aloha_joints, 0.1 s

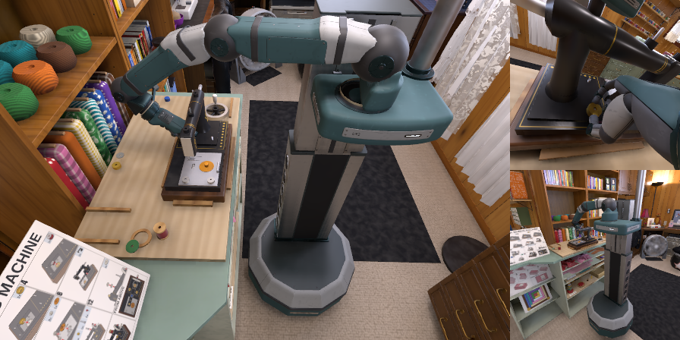R joints 100 84 42 97 -157, -46 -496 953, -22 18 -96, 47 88 6, 9, tips 13 31 108, 23 64 109, 6 44 70. Torso joints 838. Base. Camera 662 -268 1606, -66 1 -75, -1 100 2
[1.748, 1.464, 0.741, 1.688, -2.742, 0.09, 0.013, 0.031, 0.108, 0.023, 0.064, 0.109, 0.006, 0.044, 0.070, 0.838, 0.000, 0.000, 0.000]

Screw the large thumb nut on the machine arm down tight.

[1.749, 1.462, 0.750, 1.682, -2.741, 0.00, 0.021, 0.039, 0.102, 0.020, 0.054, 0.104, 0.006, 0.044, 0.069, 0.837, 0.000, 0.000, 0.000]
